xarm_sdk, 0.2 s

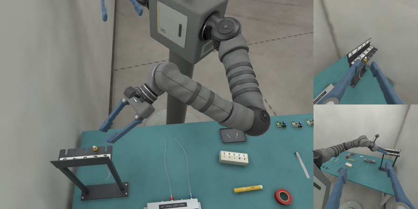R 326 -40 530, 31 86 -40, 95 -28 13, 124. L 631 236 370, 85 -14 -50, -16 -99 0, 33. Camera 747 589 977, -40 -44 -81, -72 69 -1
right.set_servo_cartesian([326.1, -40.1, 530.4, 161.5, -65.2, 90.3])
right.set_gripper_position(850)
left.set_servo_cartesian([630.7, 236.0, 369.8, 180.0, -59.8, -9.0])
left.set_gripper_position(223)

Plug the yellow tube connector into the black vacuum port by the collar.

left.set_servo_cartesian([657.2, 232.3, 357.1, 180.0, -59.8, -9.0])
